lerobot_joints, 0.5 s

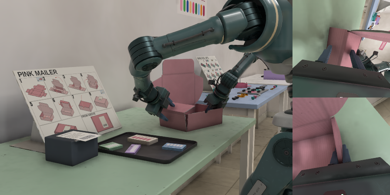R joints 81 30 -123 112 27 -66 110, 457 -120 28, 58 -2 -82, -1 -100 1, 9. L joints 63 54 -94 93 135 -32 2, 468 126 74, 17 -81 -56, -1 -57 82, 58. Torso joints 416. Base. Camera -505 1108 326, 74 -66 -14, -66 -75 -1
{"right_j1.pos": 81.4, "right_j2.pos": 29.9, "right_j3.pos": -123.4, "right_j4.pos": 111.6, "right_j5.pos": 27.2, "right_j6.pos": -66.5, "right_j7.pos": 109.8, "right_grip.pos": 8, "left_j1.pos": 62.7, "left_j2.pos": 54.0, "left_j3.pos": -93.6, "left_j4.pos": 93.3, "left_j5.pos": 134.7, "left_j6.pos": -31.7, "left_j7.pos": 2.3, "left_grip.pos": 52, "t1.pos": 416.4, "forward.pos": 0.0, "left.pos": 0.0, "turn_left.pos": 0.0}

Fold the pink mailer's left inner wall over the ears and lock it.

{"right_j1.pos": 79.5, "right_j2.pos": 28.8, "right_j3.pos": -124.4, "right_j4.pos": 110.5, "right_j5.pos": 24.2, "right_j6.pos": -67.9, "right_j7.pos": 111.7, "right_grip.pos": 0, "left_j1.pos": 90.0, "left_j2.pos": 44.8, "left_j3.pos": -126.4, "left_j4.pos": 103.3, "left_j5.pos": 99.7, "left_j6.pos": -13.0, "left_j7.pos": 49.2, "left_grip.pos": 50, "t1.pos": 415.9, "forward.pos": 0.2, "left.pos": 0.1, "turn_left.pos": 0.0}
